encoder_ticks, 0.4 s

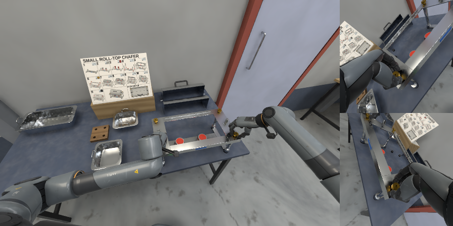R joints 24 53 -24 88 83 -65 -47, 589 -299 189, 1 0 -100, 49 87 0, 23, tips 17 28 123, 25 67 125, 6 67 125, -13 40 63. L joints 18 44 -59 125 2 -81 73, 458 85 192, 1 0 -100, -100 0 -1, 18, tips 18 -31 122, 25 -64 124, 6 -68 124, -13 -40 61. Torso joints 802. Base. Camera 130 9 778, 70 8 -71, 12 -99 0
2322,2649,1776,3051,2993,1314,1519,23,17,28,123,25,67,125,6,67,125,-13,40,63,2255,2547,1375,3474,2066,1130,2875,18,18,-31,122,25,-64,124,6,-68,124,-13,-40,61,802,0,0,2048

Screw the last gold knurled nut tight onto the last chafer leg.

2266,2653,1784,3126,2866,1391,1745,2,19,52,115,24,55,122,6,55,120,-13,41,61,2268,2619,1377,3492,2145,1264,2739,0,20,-57,112,24,-53,120,6,-54,119,-13,-41,60,802,0,0,2048
